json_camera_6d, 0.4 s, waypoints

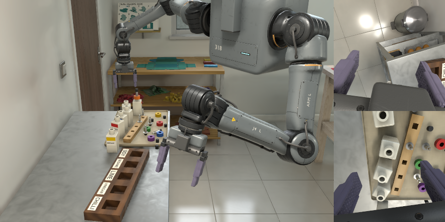R -224 -142 1879, 1 93 37, 99 -7 15, 94. L 28 170 935, -26 95 16, -89 -30 33, 94. Camera 1640, -1 -93 -36
{"right": {"position": [-0.224, -0.142, 1.879], "rotation": [-0.164, -0.361, 0.918, 0.986, -0.070, 0.148], "gripper": 0.094}, "left": {"position": [0.028, 0.170, 0.935], "rotation": [-0.365, 0.058, -0.929, -0.894, -0.299, 0.333], "gripper": 0.094}}

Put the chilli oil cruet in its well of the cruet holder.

{"right": {"position": [-0.224, -0.056, 1.912], "rotation": [-0.157, -0.358, 0.920, 0.987, -0.072, 0.141], "gripper": 0.054}, "left": {"position": [0.028, 0.170, 0.935], "rotation": [-0.365, 0.058, -0.929, -0.894, -0.299, 0.333], "gripper": 0.094}}
